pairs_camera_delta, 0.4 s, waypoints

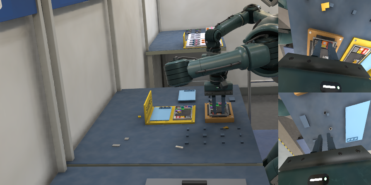R 363 -67 1851, 9 96 28, -98 4 18, 16. L 328 75 1581, 8 95 29, -98 3 17, 22. Base. Camera 592, -9 -95 -29

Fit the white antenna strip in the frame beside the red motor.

L: position x=-6 y=-8 z=-9 rotation rx=-0.2 ry=-2.1 rz=-0.7 | base forward=+0 left=+0 turn_left=+0.0
